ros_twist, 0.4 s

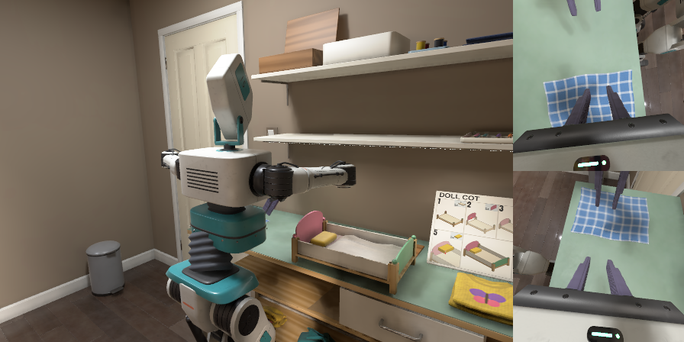R 404 122 126, -2 55 -84, 100 1 -1, 40. L 402 310 123, 0 -20 -98, -100 -1 0, 39. Base. Camera -713 -831 610, 73 66 -18, 66 -75 -4

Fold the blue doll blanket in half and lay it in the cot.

right_twist: {linear: {x: 0.037, y: 0.187, z: -0.077}, angular: {x: 0.10, y: 0.00, z: -0.03}}
right_gripper: {position: 0.043}
left_twist: {linear: {x: 0.041, y: 0.197, z: -0.079}, angular: {x: 0.12, y: -0.01, z: -0.03}}
left_gripper: {position: 0.042}
cmd_vel: {linear: {x: 0.000, y: 0.000}, angular: {z: 0.000}}
